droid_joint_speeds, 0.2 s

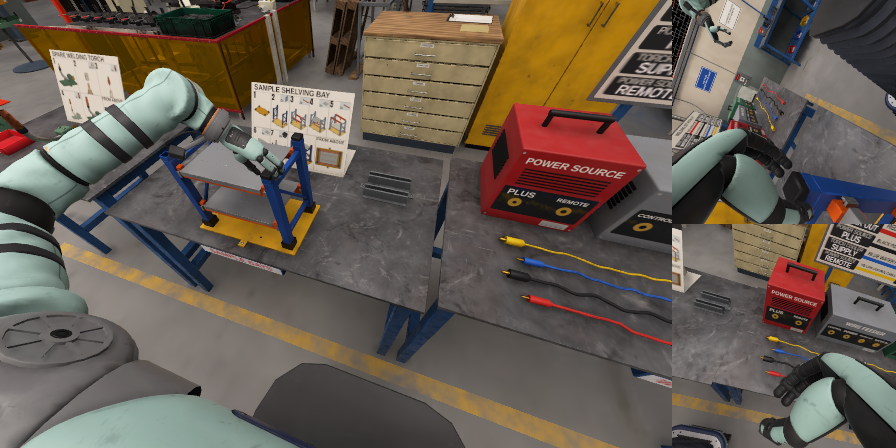R joints 101 121 -64 129 -89 101 -145, 304 -316 1206, -24 44 -86, 86 -31 -40, 24, tips 13 21 105, 18 58 105, 4 58 105. L joints 39 79 -22 97 144 -86 -52, 472 326 1042, 28 -8 -96, 4 100 -7, 39, tips 13 -13 105, 18 -64 105, 3 -65 106. Torso joints 271. Base. Head 19 46. Camera 117 27 1393, 59 23 -78, 33 -94 -3

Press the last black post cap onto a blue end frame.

[0.00, 0.00, 0.00, 0.00, 0.00, 0.00, 0.00, 0.70, 0.000, 0.000, 0.000, 0.000, 0.000, 0.000, 0.000, 0.000, 0.000, 0.11, 0.05, 0.00, -0.01, 0.09, -0.09, 0.10, 0.52, 0.000, 0.000, 0.000, 0.000, 0.000, 0.000, 0.000, 0.000, 0.000, 0.000, 0.000, 0.000, 0.00, 0.00, 0.00]
